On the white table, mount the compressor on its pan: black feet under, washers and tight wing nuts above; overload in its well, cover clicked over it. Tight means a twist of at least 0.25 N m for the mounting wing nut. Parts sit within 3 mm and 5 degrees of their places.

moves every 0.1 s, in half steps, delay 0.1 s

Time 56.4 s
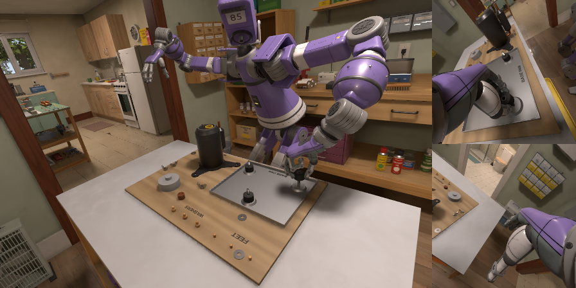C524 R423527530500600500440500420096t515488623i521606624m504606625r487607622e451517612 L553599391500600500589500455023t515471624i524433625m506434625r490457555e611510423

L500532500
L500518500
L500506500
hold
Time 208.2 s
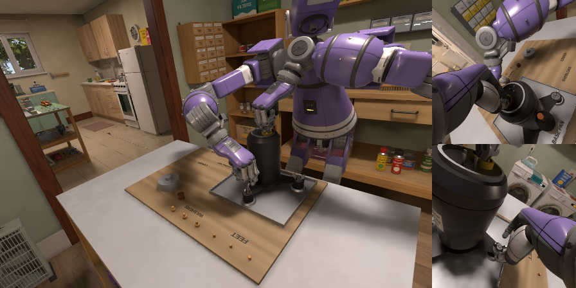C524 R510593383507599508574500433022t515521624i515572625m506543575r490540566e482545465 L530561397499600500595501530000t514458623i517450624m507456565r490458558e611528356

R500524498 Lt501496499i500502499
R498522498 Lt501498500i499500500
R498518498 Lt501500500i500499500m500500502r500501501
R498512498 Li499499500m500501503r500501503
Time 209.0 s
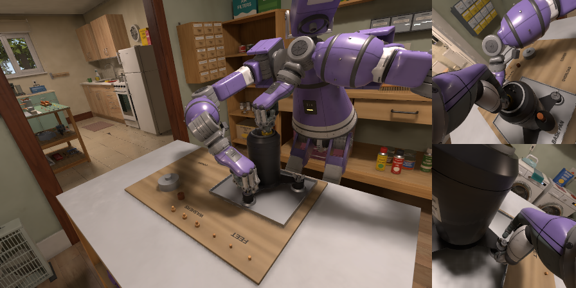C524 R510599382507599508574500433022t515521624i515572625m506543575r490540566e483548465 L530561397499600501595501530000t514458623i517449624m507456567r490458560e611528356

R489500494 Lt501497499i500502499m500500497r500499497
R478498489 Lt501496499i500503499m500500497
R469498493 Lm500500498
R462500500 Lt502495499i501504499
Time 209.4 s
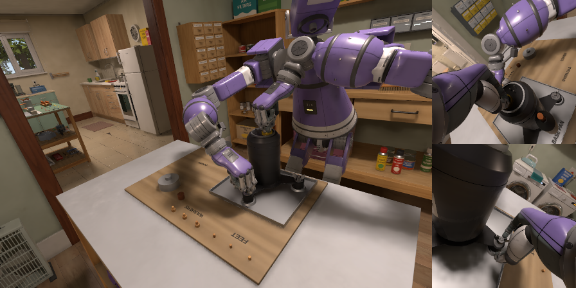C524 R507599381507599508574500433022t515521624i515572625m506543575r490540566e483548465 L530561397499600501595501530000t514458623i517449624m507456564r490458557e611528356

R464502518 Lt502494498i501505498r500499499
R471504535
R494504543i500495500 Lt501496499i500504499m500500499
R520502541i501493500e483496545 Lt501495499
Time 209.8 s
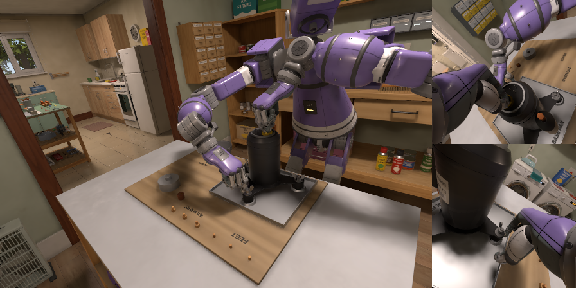C524 R501599386507599507574500433024t515521624i514577626m506543575r490540566e482548468 L530561397499600501595501530000t515458623i517449624m507455564r490457556e611528356

R540502522i501493500 Lt502493498i501506498
R550504498i502494500 Lt502495499i501504499
R542506473i501498500 Lt501497499i500501499
R524508458i501502500 Lt501499500i499500500m500500501r500501501
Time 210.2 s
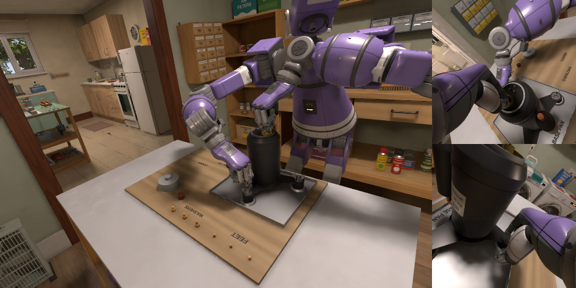C524 R508598388507599507574499432019t515521624i515566625m506543575r490540566e480547472 L530561397499600500595501530000t514458623i517450624m507455563r490457556e611528356

R493508455i500506500 Lt501500500i500499500m500500503r500501502
R468506462i499508501 Lt501497500i500502500
R453502485i499506500 Lt502495499i501504499m500500501
R451502510i499503500 Lt502493498i501506498m500500499r500500499
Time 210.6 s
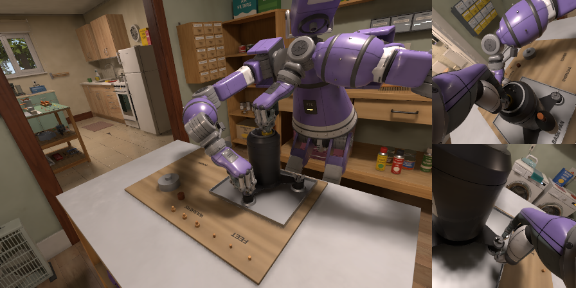C524 R506599381508599508574500433022t515521624i516573626m506543575r490540566e484548464 L530561397499600501595501530000t514458623i517449624m507455565r490458558e611528356

R467502533i499499500 Lt501496499i500503499m500500498
R489502546i499496500 Lt501498499i500501499
R517502542i500493500e481496545 Lt501499500i499500500m500500501
R539504528i501491499 Lt501500500i500499500m500500502r500500502
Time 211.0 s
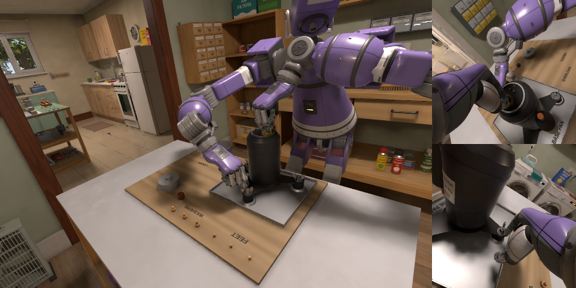C524 R501599388507600507574500432025t515521624i513578626m506543575r490540566e481548470 L530561397499600501595501530000t514458623i517449624m507455564r490458557e611528356

R549504503i502492499 Lt501497500i500502500m500501503r500501502
R545506479 Lt502493498i501506498m500500501r500500501
R526506460 Lt502491497i501507497m500500499r500500499
R503506451i500505501 Lt502494498i501505498m500499497r500499498
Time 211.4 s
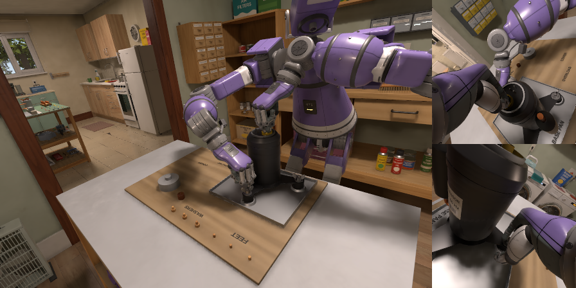C524 R509599387507599507574500432018t515521624i516565624m506543574r490540566e480548471 L530561397499600500595501530000t514458623i517449624m507456566r490458558e611528356

R476506461i499507502 Lt502496499i501503499
R452506479i498508502
R450504506i498505501 L500524500
R462502528
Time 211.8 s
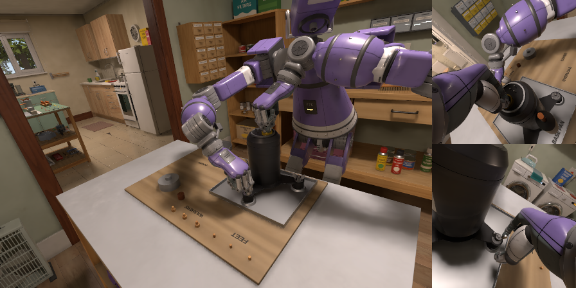C524 R504599381507599508574500433023t515521624i515575626m506543575r490540566e484548464 L530561397499600500595501530000t515458623i518449624m507455564r490457557e611528356

R486502543i500497499e479496546 Li500503499
R511502547i500494499e477496550
R533502531i501492499
R550504511i502493499
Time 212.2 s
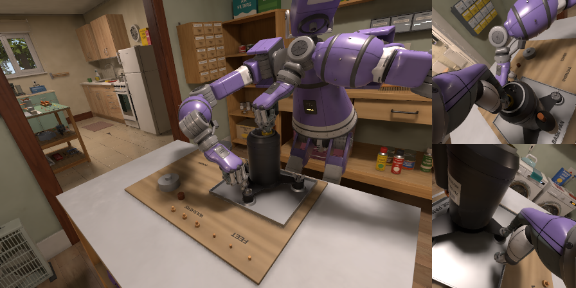C524 R503599389507600507574500432024t515521624i513576626m506543575r490540566e480547472 L530561397499600501595501530000t514458623i517449624m507455563r490457557e611528356

R546504483i502496499
R532504461i501500500
R505506453i500503501
R481504454i499505501
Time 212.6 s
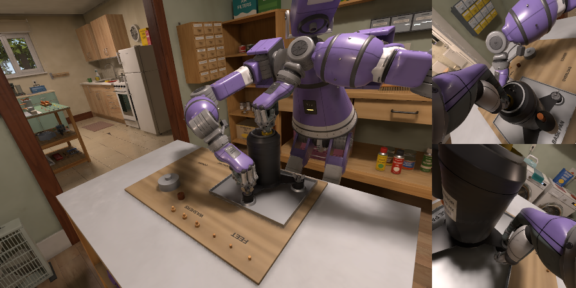C524 R510599385507599508574500433019t515521624i516566624m506543575r490540566e481548469 L530561397499600500595501530000t514458623i517449624m507455563r490457557e611528356

R460502474i499506501
R449502498
R457502525i499501500
R478502544e479494546 Lr500500499
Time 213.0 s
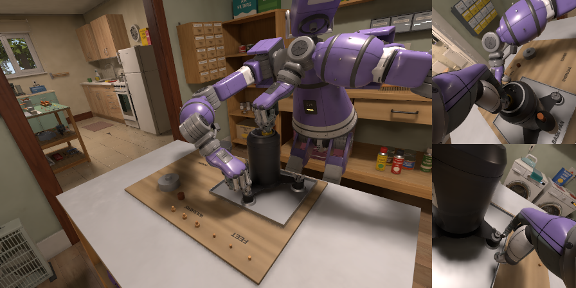C524 R502599382507599508574500433024t515521624i515577626m506543575r490540566e484548464 L530561397499600500595501530000t514458623i517449624m507455563r490457557e611528356

R505502546i499495500
R530502538i500493500
R545504513i501492500
R549504490i502493500
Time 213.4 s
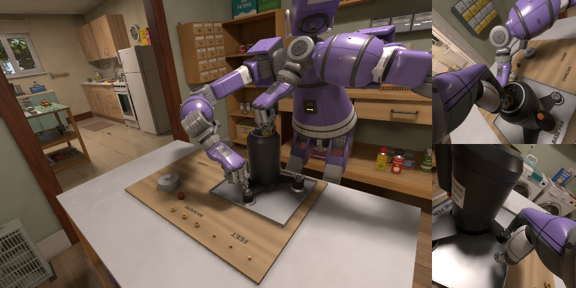C524 R504599390507600507574500432022t515521624i514573626m506543574r490540566e480548473 L530561397499600500595501530000t514458623i517449624m507455563r490457556e611527356

R536504468i501498500
R512504458i500502500
R492504461i500505500
R482502472i499507501
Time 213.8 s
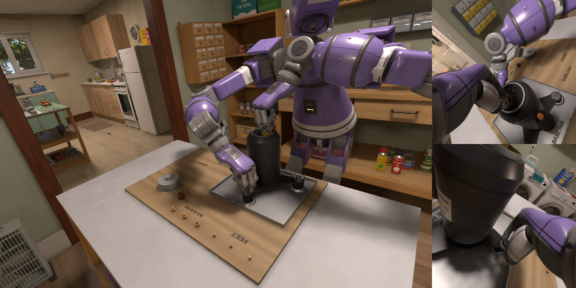C524 R510599384507599508574500433018t515521624i516565625m506543575r490540566e482548468 L530561397499600500595501530000t514458623i517449624m507455563r490457556e611528356

R481502485i499507501
Ri498506500
hold
hold
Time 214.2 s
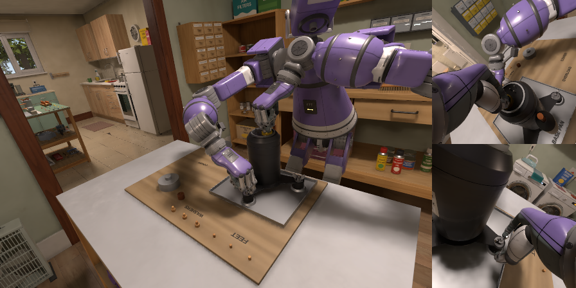C524 R507599382507599508574500433023t515521624i515575626m506544575r490540566e484548465 L530561397499600500595501530000t514458623i517449624m507455563r490457556e611528356

R497502496i499499500
R493502495
R489502494i499498500
R487504494500502502500i499497500
R487504496
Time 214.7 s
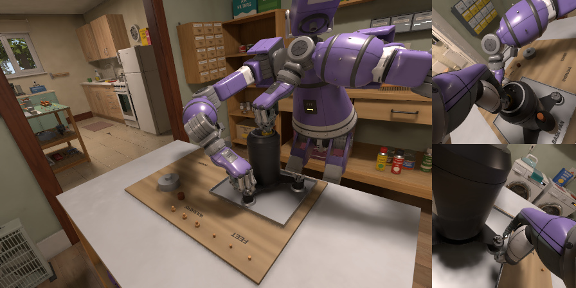C524 R507599381507599508574500433023t515521624i515575626m506543575r490540566e484548464 L530561397499600500595501530000t514458623i517449624m507455563r490457556e611528356

R486502498i499496499
R486502500i500495499
R486502502
R486502502i500494499
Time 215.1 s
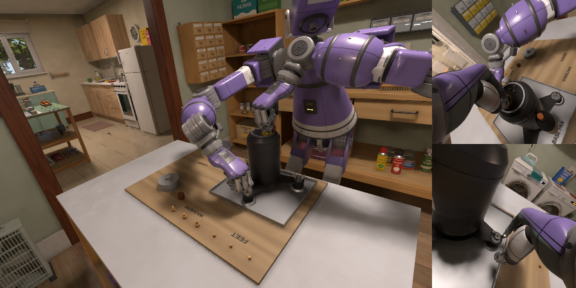C524 R505599381506600508574500432023t515521624i514575625m506543575r490540566e484548464 L530561397499600500595501530000t514458623i517449624m507455563r490457556e611528356

R486502504500500500500
R487502506i500493499
R487502508i501492499
R487502510i501490499
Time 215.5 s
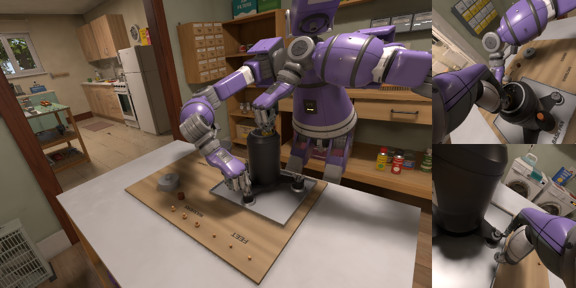C524 R503599382506600507574500433024t515521624i514576625m506543575r490540566e483548465 L530561397499600500595501530000t514458623i517449624m507455563r490457556e611528356

R488502512i501489499
R490502512i501488499
R500502498500500500500i502486499
R501502494i503484498
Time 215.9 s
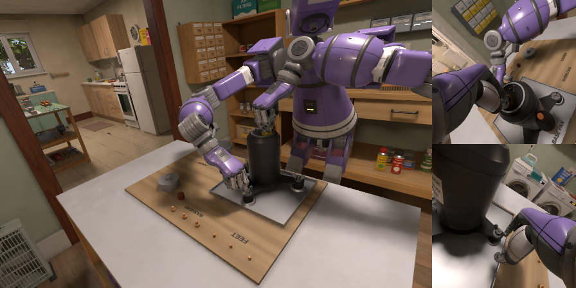C524 R502599383506600507574500433025t515521624i514579626m506543575r490540566e483548466 L530561397499600501595501530000t514458623i517449624m507455563r490457556e611528356

Ri502484498
Ri502487497
Lm500500499
Ri502487497
hold
R491502507502500498500
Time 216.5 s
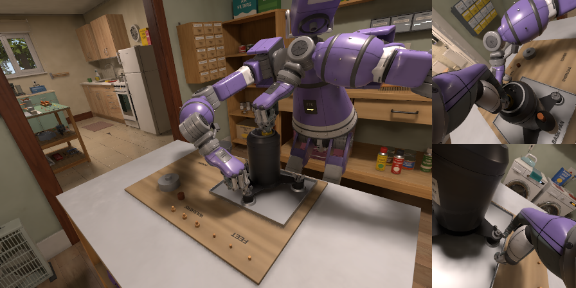C524 R503599382506600507574500433022t515521624i515573626m506543575r490540566e483548465 L530561397499600501595501530000t514458623i517449624m507455563r490457556e611528356

R490502512504500497500i501487497
R490502516
R491502518i502485497
R491502518i503484497
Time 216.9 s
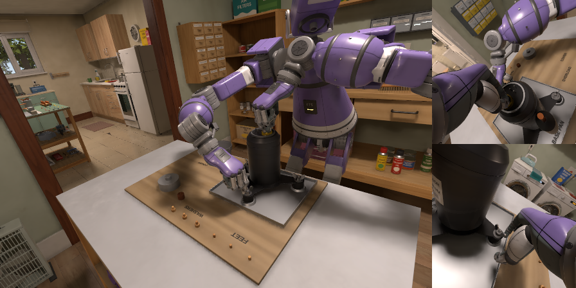C524 R502599383507599508574500432024t515521624i514576625m506543575r490540566e483548466 L530561397499600501595501530000t514458623i517449624m507455563r490457556e611528356

R493502517i503482497
R494502515502498500500i504480497
Ri504479496
Ri504477496
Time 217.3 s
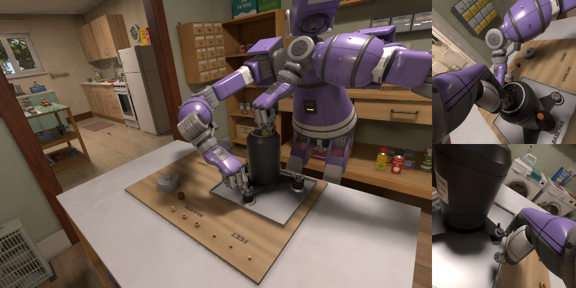C524 R501599385507599507574500432025t515521624i513579626m506543575r490540566e482548468 L530561397499600501595501530000t514458623i517449624m507455563r490457556e611527356

Ri505476495
Ri505475495
Ri505474494
Ri505473494
R496502515i505472493
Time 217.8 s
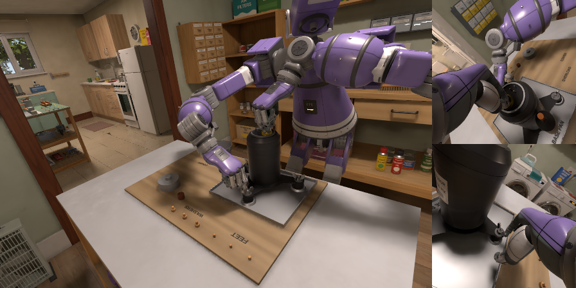C524 R501599385507599507573500432025t515521624i514578626m506543575r490540566e482548468 L530561397499600501595501530000t514458623i517449624m507455563r490457556e611527356

R494502517i505472493
R495502521i505471493 L502522500
R498502525
Ri506470492
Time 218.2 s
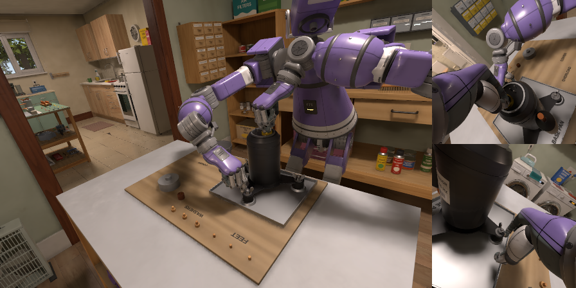C524 R501599385507599507573500432024t515521624i514577626m506543575r490540566e482549469 L530561397499600501595501530000t515458623i517449624m507455563r490457556e611527356

R499504518i506469492
Ri506468491
hold
Ri506467490
Ri506466490
hold
R498502510
R498502498
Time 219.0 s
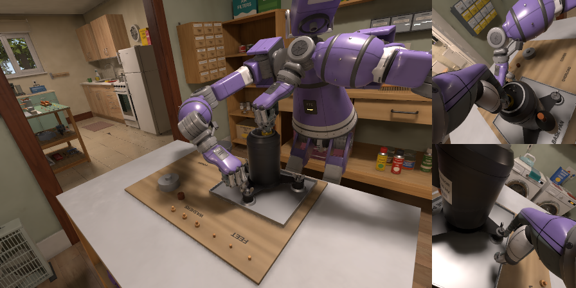C524 R501599386507600507573499431024t515521624i514576626m506543575r490540566e481549470 L530561397499600501595501530000t515458623i517449624m507455563r490457556e611527356

R497502490
R499500492
R501492496i502480492
R505482491i497517506
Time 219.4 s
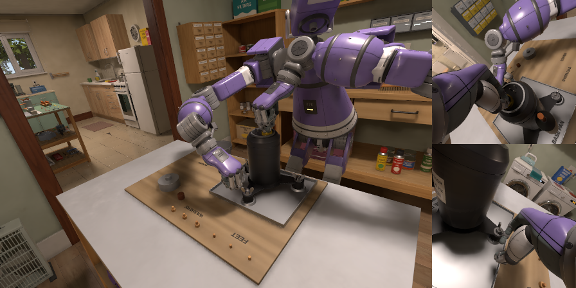C524 R501599384507599508573500432009t515521624i519547618m506543575r490540566e483548467 L530561397499600500595501530000t514458623i517449624m507455563r490457556e611527356

R503476491i496526509
R499472496i496523507
R498478498i498512502
hold
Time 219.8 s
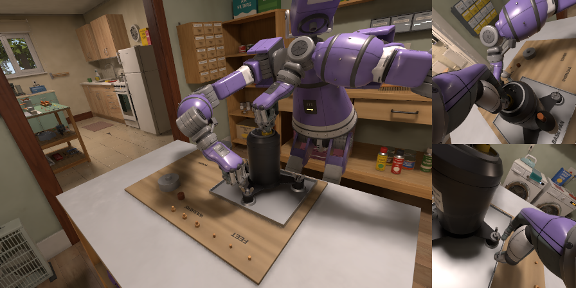C524 R502594383507599508574500433019t515521624i516568625m506544575r490540566e483546465 L530561397499600500595501530000t514458623i517449624m507455563r490457556e611528356

hold
R500502498
hold
R498498512498500500500
R496492537496500501500e479494546
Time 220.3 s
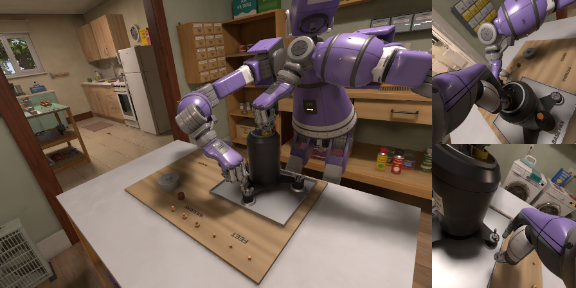C524 R502593383507599508574500433022t515521624i515572625m506544575r490540566e482546465 L530561397499600500595501530000t514458623i517449624m507455563r490457556e611528356

R492484566494500501500
R491478586492500501500
R490478597492500501500
R491476600490500500500
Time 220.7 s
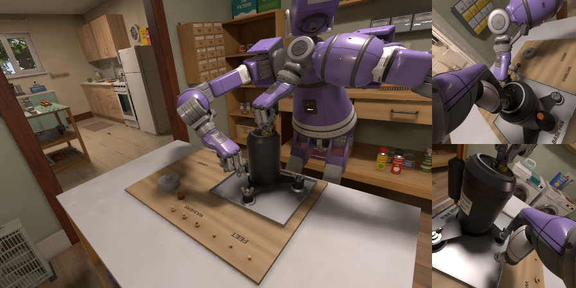C524 R501590395506600504574498433022t515521624i515572625m506544575r490540566e477545480 L530561397499600501595501530000t514458623i517449624m507455563r490457556e611527356

R495478602490500500500
R500482603490500502500e498478620
R519502588490500502500e505482602
R546528562492500499500e511498575
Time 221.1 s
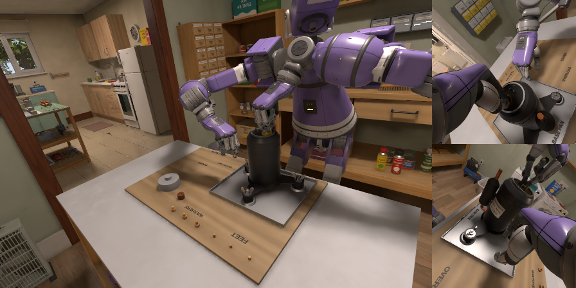C524 R500585417504600495574494433022t515521624i515572625m506544575r490540566e474542506 L530561397499600501595501530000t514458623i517449624m507455563r490457556e611527356

R548544535494500499500e511508543
R528544514
R510538502 L502524498
R504530499
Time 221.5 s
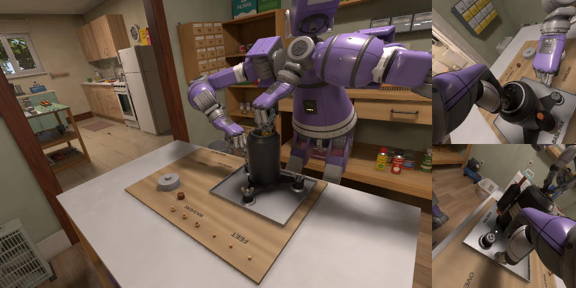C524 R508592426504599490574491433022t515521624i515572625m506544575r490540566e476543517 L530561397499600500595501530000t514458623i517449624m507455563r490457556e611528356

R500528498
R498526498
R498522498
R498516498
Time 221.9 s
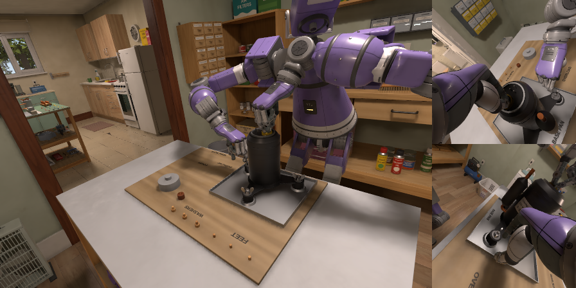C524 R509598426504599491574491433022t515521624i515572625m506544575r490540566e477545517 L530561397499600501595501530000t514458623i517449624m507455563r490457556e611528356

R498512498
hold
hold
hold
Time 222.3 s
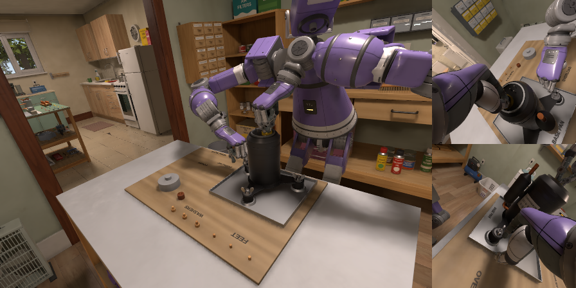C524 R509600426504599491574490433022t515521624i515572625m506544575r490540566e477546517 L530561397499600501595501530000t514458623i517449624m507455563r490457556e611528356

R496500501
R495500505
R493500507
R495500509
R499500508500500500500
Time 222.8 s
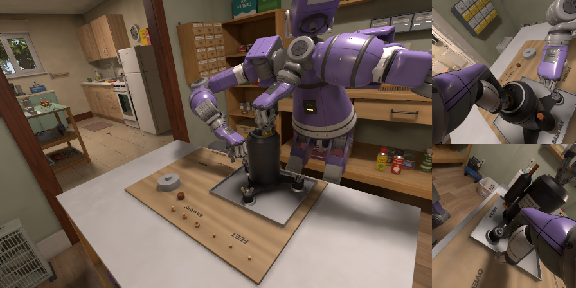C524 R508600427504599490574491433022t515521624i515572625m506544575r490540566e477545518 L530561397499600501595501530000t514458623i517449624m507455563r490457556e611528356

R501502508
R501502508
R501502508
R503500508
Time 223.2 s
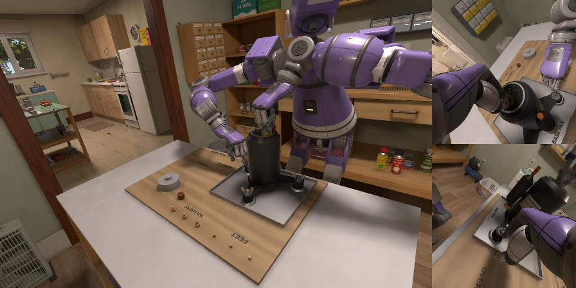C524 R508600430504599490574491433022t515521624i515572625m506544575r490540566e478545520 L530561397499600501595501530000t514458623i517449624m507455563r490457556e611528356

R505500507
R507502507
R500500498500500500500
R498502498
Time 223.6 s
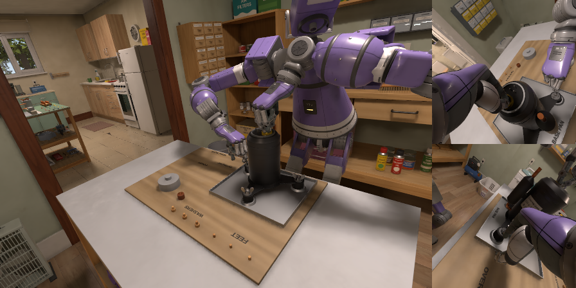C524 R508600431504599490573491433022t515521624i514573625m506544575r490540566e478544522 L530561397499600501595501530000t514458623i517449624m507455563r490457556e611528356

Ri502498500
hold
hold
hold
R505502503502496500500i501497500
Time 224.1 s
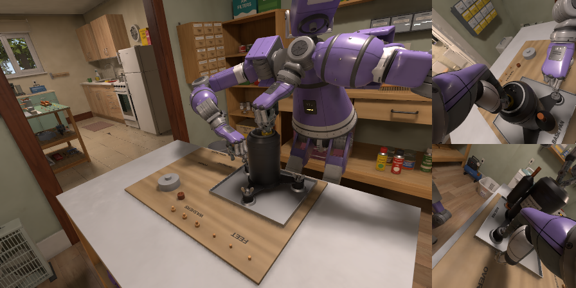C524 R508600430503599490573491432022t515521624i515573625m506544575r490540566e478544521 L530561397499600501595501530000t514458623i517449624m507455563r490457556e611528356

R509502507
R511502508502496498500
R514502510
R518504511 L502522500
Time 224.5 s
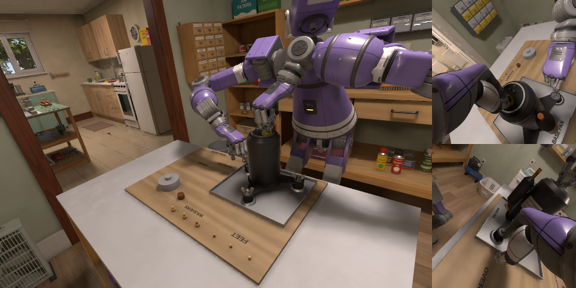C524 R509600431504599490574491433022t515521624i514573625m506543575r490540566e478544522 L530561397499600501595501530000t514458623i517449624m507455563r490457556e611528356

R520504511 Li500503499
Lt501495499
R518504511i503499500
hold
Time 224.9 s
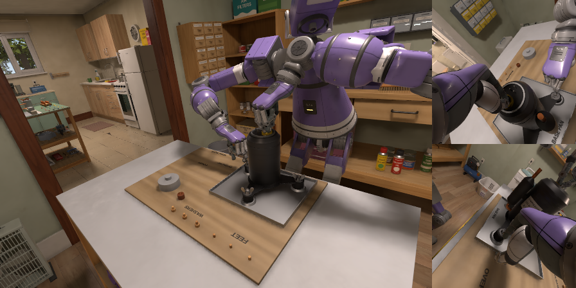C524 R509600431503599490573490432021t515521624i514571625m506543574r490540566e478544522 L530561397499600501595500530000t514458623i517450624m507455563r490457556e611528356

hold
Lt501496499
Lt501497499i500502499m500500501r500500501
hold
R522504513i504500501
R526504514 Lt502493498i501505498
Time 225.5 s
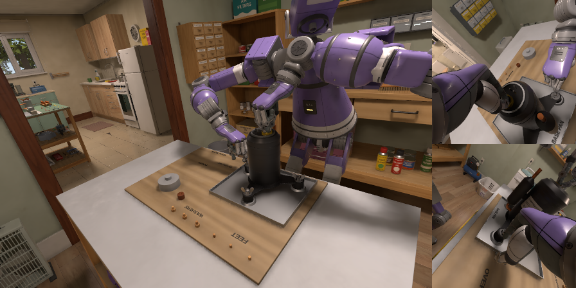C524 R509600431503599489573490432021t515521624i514571625m506543574r490540566e478544522 L530561397499600501595500530000t514458622i517450624m507455563r490457557e611528356

R528504514 Lt503488496i502510496
R528504512 Lt503486495i502512495
R528504514i504502501 Lr500500499
Ri505504501 Lt502487495i502511495m500500499
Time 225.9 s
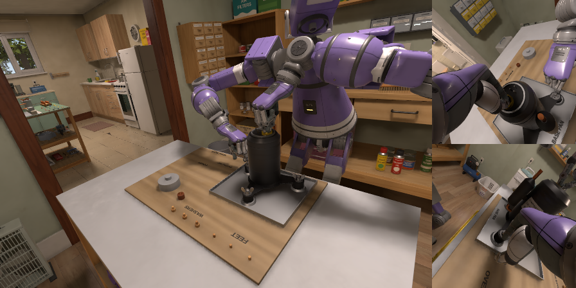C524 R510599431503599489572490432020t515521624i514569625m506543574r490540566e478544523 L530561397499600501595500530000t514458623i517450624m507455563r490457557e611527356

Lt503488496i502509496
Ri505505500 L502520498t502489497i501508497
Ri505506500 L502520500t502490497i501507497
Lt502491497
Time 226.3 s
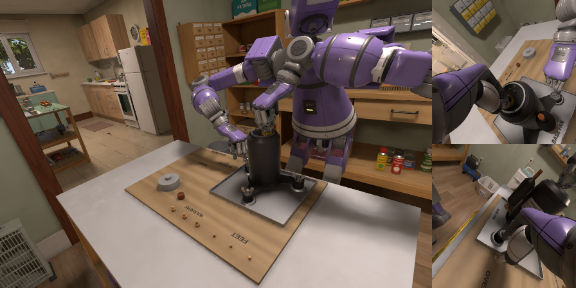C524 R510599431503599489572491431020t515521624i514569625m506543575r490540566e478544523 L530561397500600501595500530000t515459623i517450624m507455563r490457556e611527356

Ri506507501 Lt502492498i501505498
R516504510 Lt501494499i500503499
R498504502i506508502
R491502495 Lt501495499
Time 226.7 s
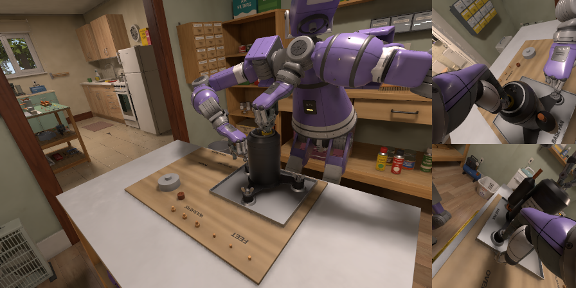C524 R510600431504599490572490432021t515521624i515571625m506544575r490540566e478544523 L530561397500600501595500530000t514458623i517450624m507455563r490457556e611527356

R492500489 Lt501497499i500502499m500500501
R496494488i504504500 Lt501499500i500501500m500500502r500500501
R498486490i502503500 Lt501500500i500499500m500501503r500501503
R499476492i500503500 L502522498t501499500i500501500m500501503
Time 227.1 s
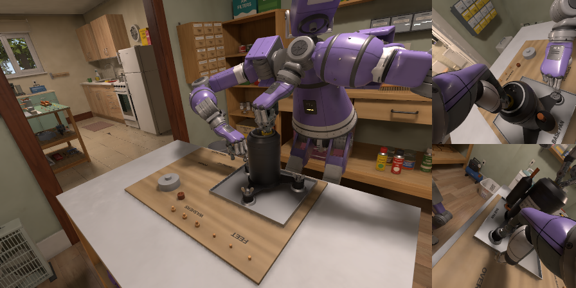C524 R508599430504599491574491434023t515521624i521575626m506544575r490540566e478545520 L530561397499600501595501530000t514458623i517449624m507455564r490457556e611528356

R499472496i499502500 Li500499500
R498478498i497498500 Lt501497499i500503499
R498490498i496496500 Lt501496499m500500499r500500499
L500522498t502494498i501505498m500499498r500499498
